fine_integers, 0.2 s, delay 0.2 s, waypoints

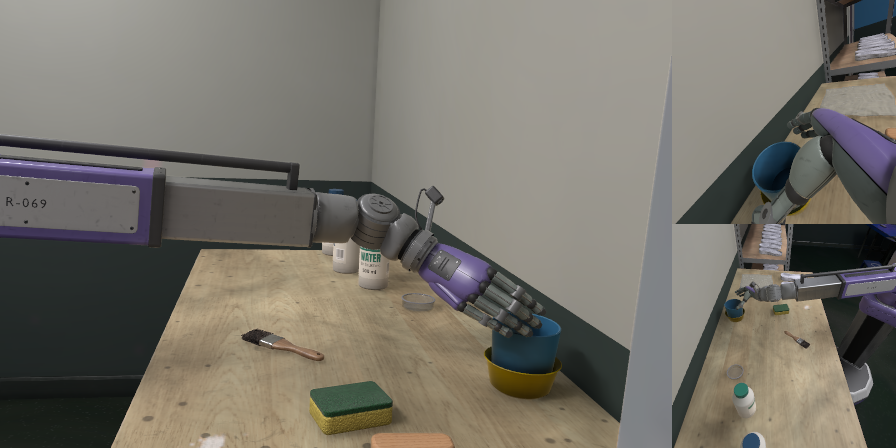R 615 -630 1033, 64 -52 -57, -62 -78 1, 93, tips 15 -18 118, 21 111 115, 4 113 119, -12 113 115, -28 108 94. Camera -204 -852 1290, 83 53 -19, 55 -84 4
61503,-62955,103335,23927,-8263,12524,9310,1492,-1807,11750,2119,11109,11474,385,11302,11853,-1245,11348,11473,-2828,10765,9422

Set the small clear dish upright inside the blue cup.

61836,-61471,104469,23887,-8235,12562,9310,1526,-1772,11822,2112,11115,11470,391,11308,11846,-1238,11355,11467,-2861,10888,9317
